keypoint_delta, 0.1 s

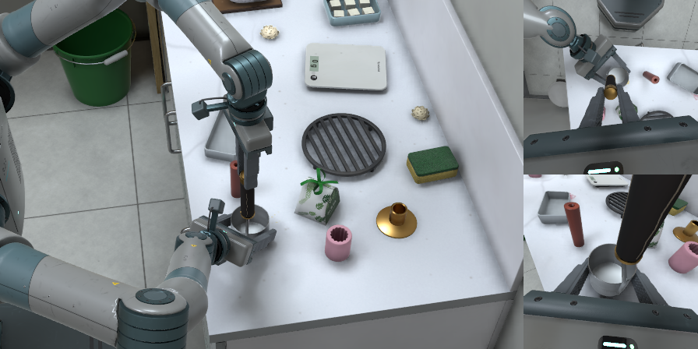R -10 1470 1126, 42 58 70, 86 0 -52, 79. L -20 1263 1090, 0 100 -1, -36 0 93, 27. Camera 1495, 0 76 65, 100 -1 0

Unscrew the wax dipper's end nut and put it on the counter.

R500501500509499495491498506 L499497500501500469501500532
